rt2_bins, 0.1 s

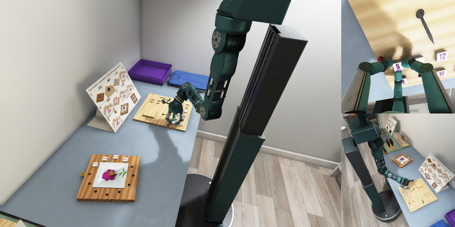R 271 -171 31, 1 0 -100, -74 -67 0, 21, tips 0 -22 152, 15 9 152, -15 8 151. Base. Camera 148 841 857, 12 -79 -60, -97 -21 9

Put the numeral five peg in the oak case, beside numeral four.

0 130 131 137 128 128 128 245 128 128 128 128 128 128 128 128 128 128 128 128
